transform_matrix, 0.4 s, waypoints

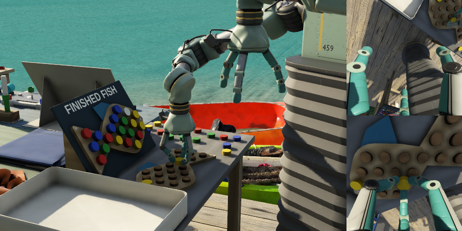R 423 -314 56, 0 0 -100, -87 49 0, 23, tips 0 -20 145, 15 9 146, -18 10 146. L 453 -7 340, 0 0 -100, 0 -100 0, 142, tips 0 82 147, 71 -41 147, -71 -41 147. Base. Camera 1198 739 601, -56 -78 -30, -81 58 -1
right matrix: -0.491 -0.871 0.000 0.423 -0.871 0.491 -0.002 -0.314 0.002 -0.001 -1.000 0.056; gripper: 0.023; thumb: 0.000 -0.020 0.145; index: 0.015 0.009 0.146; middle: -0.018 0.010 0.146
left matrix: 1.000 0.000 -0.002 0.453 0.000 -1.000 0.002 -0.007 -0.002 -0.002 -1.000 0.340; gripper: 0.142; thumb: 0.000 0.082 0.147; index: 0.071 -0.041 0.147; middle: -0.071 -0.041 0.147
base: 0.000 0.000 0.000

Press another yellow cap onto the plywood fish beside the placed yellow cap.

right matrix: -0.482 -0.876 0.002 0.519 -0.876 0.482 0.000 -0.261 -0.001 -0.002 -1.000 0.053; gripper: 0.008; thumb: 0.000 0.002 0.133; index: -0.011 -0.006 0.127; middle: 0.010 -0.006 0.126
